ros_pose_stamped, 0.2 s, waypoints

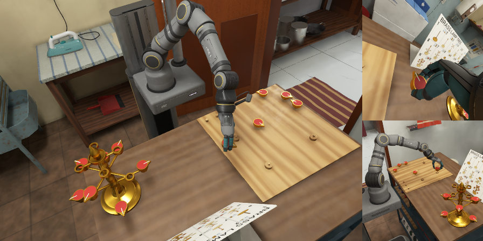R 572 49 156, 0 0 -100, 82 -57 0, 36, tips 12 15 105, 17 63 105, 3 64 106. Base. Camera 1012 -267 830, -66 24 -71, 44 89 -12
pose: {position: {x: 0.5718, y: 0.0486, z: 0.1560}, orientation: {x: -0.887, y: -0.461, z: 0.002, w: 0.001}}
gripper: {position: 0.0355}
thumb: {thumb_x: 0.0125, thumb_y: 0.0152, thumb_z: 0.1046}
index: {index_x: 0.0175, index_y: 0.0631, index_z: 0.1055}
middle: {middle_x: 0.0031, middle_y: 0.0636, middle_z: 0.1055}
base: {forward: 0.0000, left: 0.0000, turn_left: 0.000}

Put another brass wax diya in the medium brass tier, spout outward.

pose: {position: {x: 0.5955, y: -0.0725, z: 0.1781}, orientation: {x: -0.863, y: -0.506, z: -0.001, w: -0.001}}
gripper: {position: 0.0205}
thumb: {thumb_x: 0.0131, thumb_y: 0.0292, thumb_z: 0.1023}
index: {index_x: 0.0170, index_y: 0.0546, index_z: 0.1042}
middle: {middle_x: 0.0034, middle_y: 0.0580, middle_z: 0.1043}
base: {forward: 0.0000, left: 0.0001, turn_left: 0.000}
